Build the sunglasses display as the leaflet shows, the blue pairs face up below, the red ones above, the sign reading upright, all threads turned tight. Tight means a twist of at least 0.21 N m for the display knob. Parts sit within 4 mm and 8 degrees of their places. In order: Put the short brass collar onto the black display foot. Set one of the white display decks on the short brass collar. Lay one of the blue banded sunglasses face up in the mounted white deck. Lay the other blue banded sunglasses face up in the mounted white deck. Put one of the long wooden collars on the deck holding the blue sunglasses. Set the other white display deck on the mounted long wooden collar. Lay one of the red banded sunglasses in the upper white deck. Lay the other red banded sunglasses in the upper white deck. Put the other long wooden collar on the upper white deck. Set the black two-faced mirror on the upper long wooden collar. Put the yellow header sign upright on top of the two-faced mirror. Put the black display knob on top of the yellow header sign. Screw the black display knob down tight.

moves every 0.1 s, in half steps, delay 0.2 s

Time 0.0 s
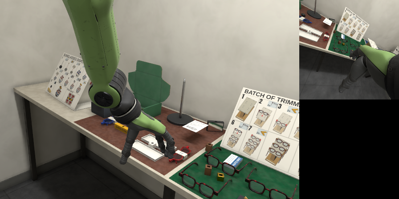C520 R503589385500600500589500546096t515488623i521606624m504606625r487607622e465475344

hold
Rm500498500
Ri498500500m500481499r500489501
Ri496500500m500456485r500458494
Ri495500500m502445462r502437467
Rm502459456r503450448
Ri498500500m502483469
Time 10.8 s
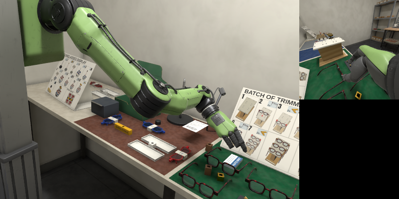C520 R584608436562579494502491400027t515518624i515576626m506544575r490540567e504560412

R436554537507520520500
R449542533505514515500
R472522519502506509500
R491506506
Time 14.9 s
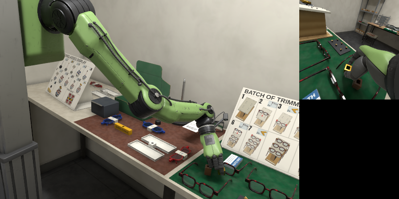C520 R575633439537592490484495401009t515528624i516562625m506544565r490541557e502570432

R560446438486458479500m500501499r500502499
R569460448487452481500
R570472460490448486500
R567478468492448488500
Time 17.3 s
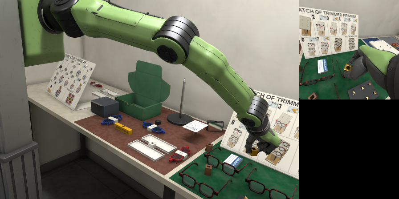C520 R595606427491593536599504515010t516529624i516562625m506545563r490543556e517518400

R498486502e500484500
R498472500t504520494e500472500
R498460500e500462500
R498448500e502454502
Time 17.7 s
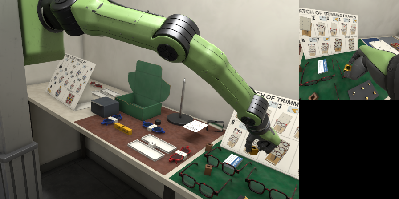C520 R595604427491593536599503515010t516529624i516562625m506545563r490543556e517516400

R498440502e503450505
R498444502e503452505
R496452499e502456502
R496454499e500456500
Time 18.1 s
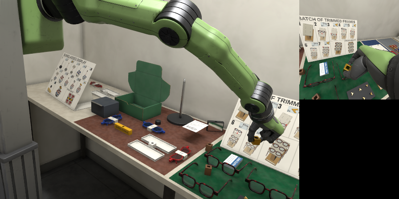C520 R595594427490592537599504516010t518529624i516562625m506545563r490543556e517506400

R496452499e500456500
R496450501e502456502
R496452501t501520494e502456502
R496454501e500456500
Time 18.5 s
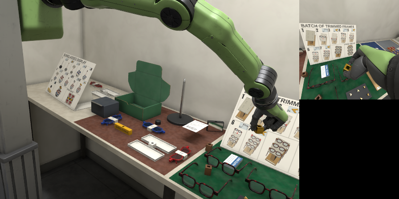C520 R595582427490593537599504516010t518529624i516562625m506545563r490543556e517494400

R496460499e498458498
R496470499e498466498
hold
hold
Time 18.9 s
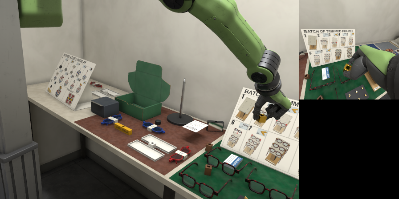C520 R595573427491593536599504515010t517529624i516562625m506545563r490543556e517485400

R502498500
hold
hold
R498498502
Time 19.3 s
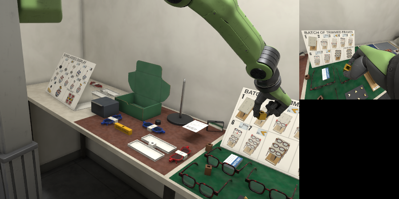C520 R594573427491593536599504515010t517529624i516562625m506545563r490543556e517485400

B500500505
B500500514
B500500527
R499498504t500520494 B500500539
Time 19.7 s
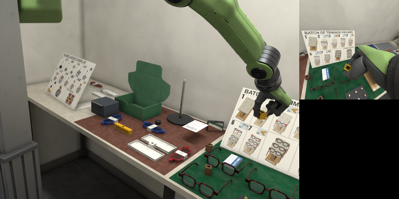C520 R595572428491593536599503515010t517529624i516562625m506545563r490543556e517485400

R499498506 B500500549
B500500557
B500500564
R499498502 B499500570
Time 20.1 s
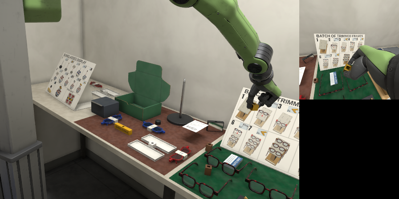C520 R596572455486593535596503528010t516529624i516562625m506545563r490543556e523484419

B499500574
R499498502 B500500576
B500500576
B499500574
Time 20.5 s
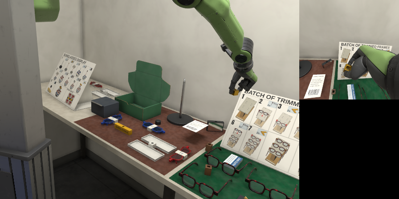C520 R591572491480593532589503546010t516529624i516562625m506545563r490543556e527484440

B499500570
B499500565
B499500557
B500500549
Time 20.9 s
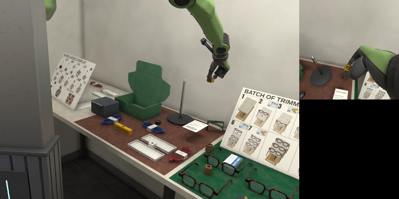C520 R577572535473593526576504565010t516529624i516562625m506545563r490543556e526484470

R500500497 B500500539
R502500499 B499500527
R502498496 B499500515
R505498493
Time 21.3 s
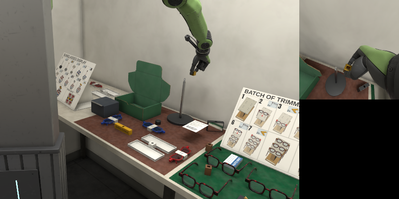C520 R562572561470593522565503576010t516529624i516562625m506545563r490543556e521484489

Rt502520493i502482494
R500500500
hold
hold
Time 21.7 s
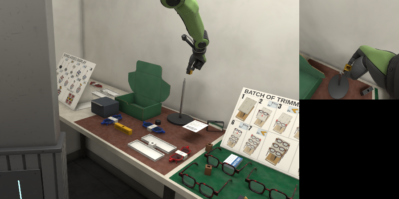C520 R559572564469593521563503577010t516529624i516562625m506545563r490543556e520484492

hold
hold
hold
R500502500
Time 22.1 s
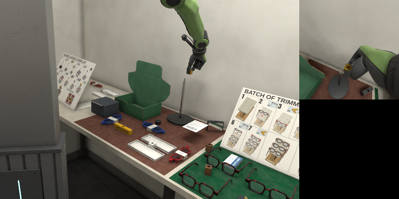C520 R559572564469593521563503577009t516530624i515563626m506545563r490543556e520484492

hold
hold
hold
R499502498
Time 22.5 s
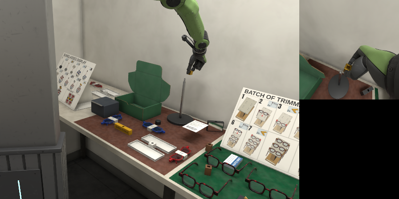C520 R559573564469593521563503577009t516530624i515563626m506545563r490543556e520485492

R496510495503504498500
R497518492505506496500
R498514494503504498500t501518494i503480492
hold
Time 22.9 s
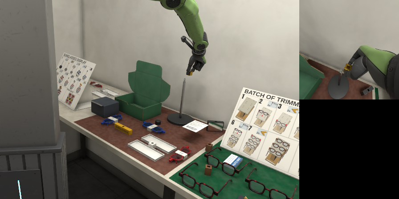C520 R559575564471593524565501576009t516530624i515563626m506545563r490543556e520486490

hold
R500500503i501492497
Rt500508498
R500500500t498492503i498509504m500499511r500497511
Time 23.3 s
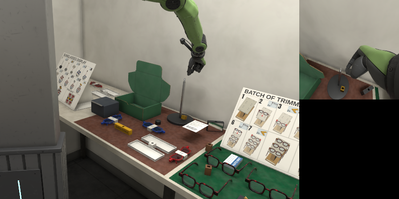C520 R559576564472593524566500575000t516540621i517551621m506545563r490543556e520487489

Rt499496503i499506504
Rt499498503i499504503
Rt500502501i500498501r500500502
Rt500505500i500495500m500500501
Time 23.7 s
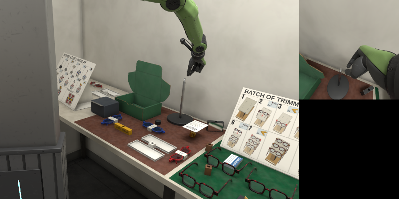C520 R559576564471593524566501575000t515536624i516557625m506544573r490540565e520487489

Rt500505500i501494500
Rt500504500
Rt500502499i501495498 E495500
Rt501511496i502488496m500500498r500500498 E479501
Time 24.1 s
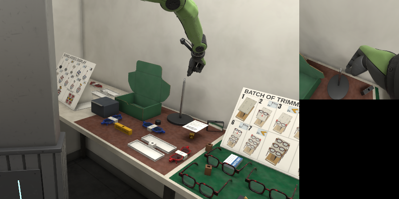C520 R559576564471593524566501575000t515540625i516553626m506544574r490540566e520487489

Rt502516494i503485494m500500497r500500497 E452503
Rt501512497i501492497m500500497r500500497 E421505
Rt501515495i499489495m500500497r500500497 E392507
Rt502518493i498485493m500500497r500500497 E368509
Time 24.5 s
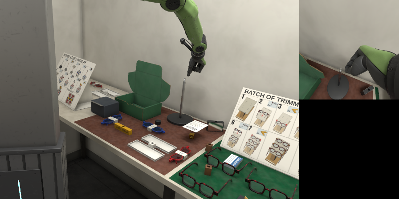C520 R559576563471593524566501575000t515541624i523548625m506544572r490540564e520487489

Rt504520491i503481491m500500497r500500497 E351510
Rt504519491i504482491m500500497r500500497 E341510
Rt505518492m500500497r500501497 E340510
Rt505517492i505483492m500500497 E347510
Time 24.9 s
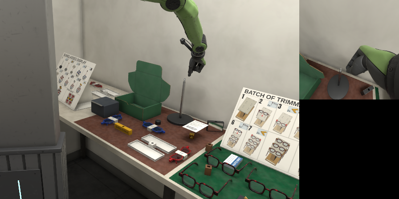C520 R559576564471593524566501575000t511543623i517550625m506544568r490541560e520487489

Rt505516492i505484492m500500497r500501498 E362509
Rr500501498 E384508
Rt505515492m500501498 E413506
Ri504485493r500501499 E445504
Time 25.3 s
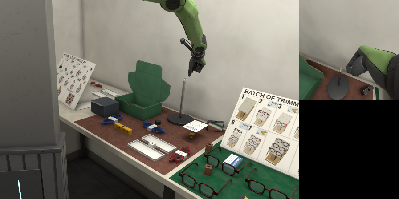C520 R559576564471593524566501575000t511543622i517549624m506544564r490542557e520487489

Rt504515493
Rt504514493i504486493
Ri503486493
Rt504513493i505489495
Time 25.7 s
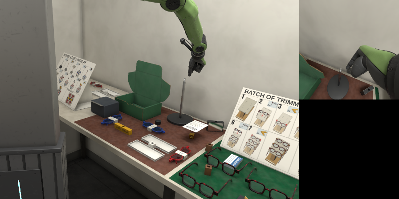C520 R559576564471593524566501575000t511542622i517549624m506545563r490543556e520487489

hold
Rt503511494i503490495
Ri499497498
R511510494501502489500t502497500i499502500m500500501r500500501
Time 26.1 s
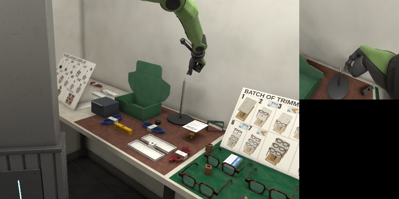C520 R559576564471593524566501575000t513551617i523542621m506545563r490543556e520487489

R524526485504506476500t501482504i497517505m500499505r500499505
R532544473504510463500t500468506i496533507m500498508
R533560465499512454500t500466505i496534506m500500506r500497507
R520572458489514455500t500476503i497523501m500500506r500498506
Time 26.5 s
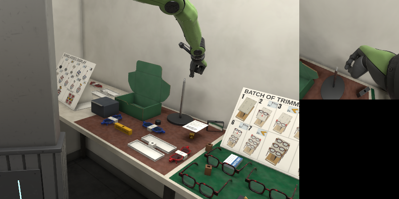C520 R563580562484595526567491573000t512543618i522551624m506544566r490542559e520490487

R503580456480516457500t500489502i497509499m500500504r500499505
R481586458472516463500t501497502i498501499
R461586462466516471500t501501501i498498499
R452574470463512481500t501502500
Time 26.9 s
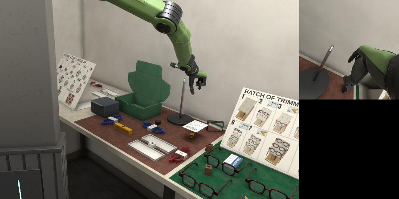C520 R568596552518597516569476568033t513514623i518580627m506543573r490540566e516507478

R450558477467508488500t501502500i499498499
R464536485478504495500t501502500
R484514493
Ri499499500
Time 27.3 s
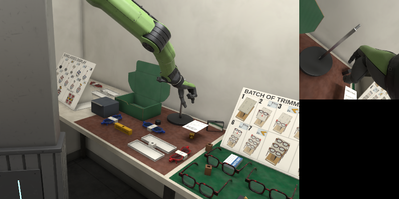C520 R558611545531595490572483567030t514515624i516577626m506543574r490540566e507524476

Rt500501501
R502500499
R499500496492496496500t501502501i500499500
R495502488480488491500
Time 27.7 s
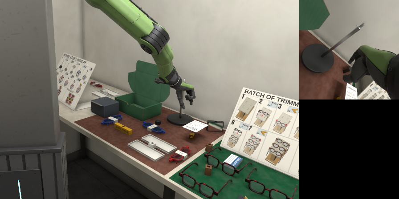C520 R557612544531594489572484567028t514517624i515576626m506543574r490540566e506526476

R492504481469480487500
R490504472460476486500
R490502469456472484500
R489500470454472486500
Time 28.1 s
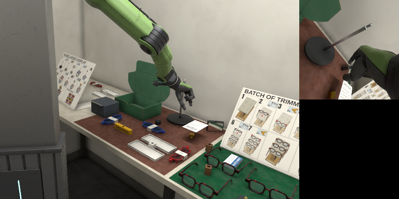C520 R557612541540589476563492577026t515519625i515576626m506543574r490540566e506526476

R489500470453472487500
R487498472453472487500
R489494470453472490500
R490492472453472490500
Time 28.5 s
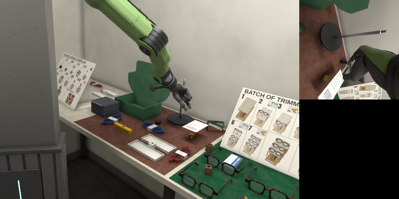C520 R555611532558569456544519588026t515519625i515575626m506543574r490540566e505528474

R488492473451472491500
R487490475452472493500
R488490476452472493500
R488488476451472494500
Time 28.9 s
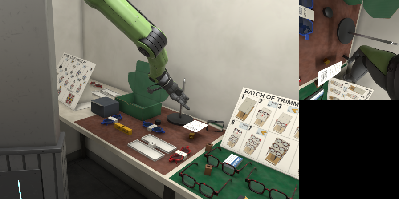C520 R553609527571550450529544585026t515519625i515575626m506543574r490540566e504528473

R488486479452472495500
R489486480451472497500
R488486482451474497500
R486484483452474498500
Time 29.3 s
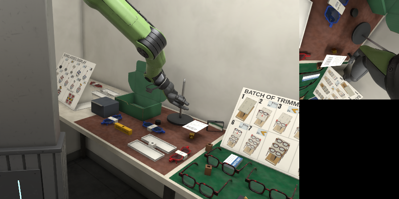C520 R551605521585525453513575565026t515519625i515575626m506543574r490540566e503529471

R486484483450472499500
R486484483452472501500
R487484485452474501500
R486482486450474502500
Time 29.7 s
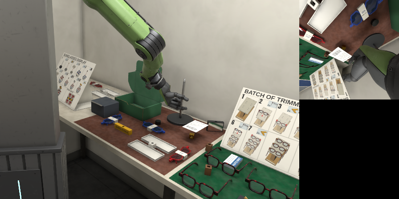C520 R549601518593511464504592539026t515519625i515575626m506543574r490540566e502530470

R485484489450474505500
R485484489450474505500
R484484490451476507500
R484484490451476507500
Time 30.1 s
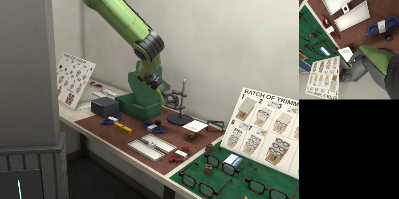C520 R546597516598503481498600502026t515519625i515575626m506543574r490540566e501531469

R484486490451474509500
R484486490451476509500
R482486491451476509500
R484488493452476511500
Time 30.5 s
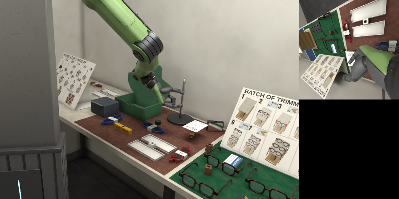C520 R542594514600505501495592460026t515519625i515575626m506543574r490540566e500532467

R482490491451476512500
R481490490451478512500
R480490491452478514500
R480492491450478515500
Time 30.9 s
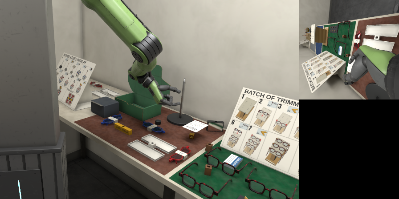C520 R538593513598516514498573432026t515519625i515575626m506543574r490540566e500533466

R480492491452478517500
R481492490454478517500
R483494488459482516500
R484496490466486512500
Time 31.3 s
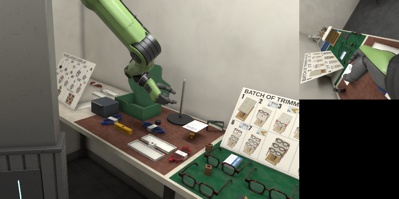C520 R533592512592534521504544410026t515519625i515575626m506543574r490540566e499534465

R491496495479492509500
hold
R500500500498500501500
R500500500500500500500
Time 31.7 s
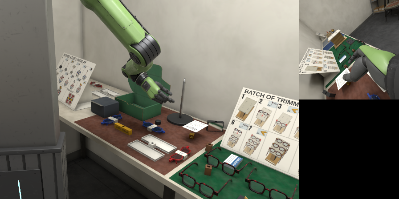C520 R531591510587546521510524403026t515519625i515575626m506543574r490540566e498534463

hold
B502500495
B506500484
B512500469
R500500500 B518499455
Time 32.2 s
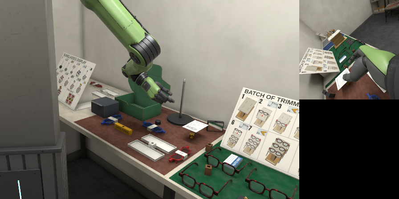C520 R531591509587546520510524403026t515519625i515575626m506543574r490540566e498534463

B522499443
B525499435
R501500499 B527498430
B528498427
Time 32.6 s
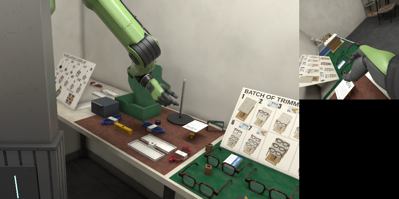C520 R537591497589546507495524403026t515519625i515575626m506543574r490540566e498534456

B527498429
B526498434
B524498440
B520499451
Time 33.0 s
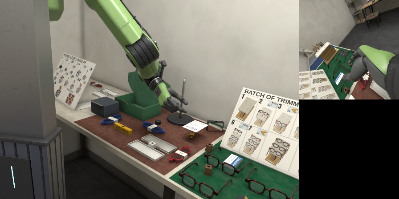C520 R543591480588546490477524406026t515519625i515575626m506543574r490540566e496534448

B514499464
B509499477
R498498499 B505499491
R499498502 B509500510
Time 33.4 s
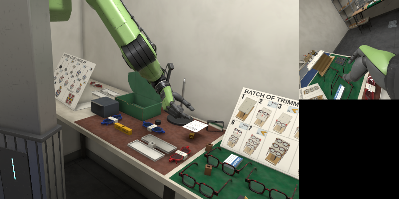C520 R545591467586546476463524410026t515519625i515575626m506543574r490540566e494534442

B522500529
R501500509 B537501546
B546502557
R503500517 B548502560
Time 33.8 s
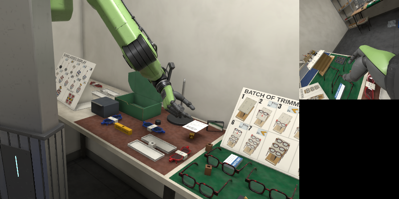C520 R546591472586546478464525410026t515519625i515575626m506543574r490540566e496534448

B543502553
B532501540
R495498485 B517500522
hold
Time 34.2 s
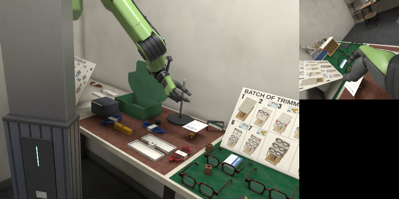C520 R551591520589546492479523405026t515519625i515575626m506543574r490540566e505534484

R501500488
hold
hold
hold
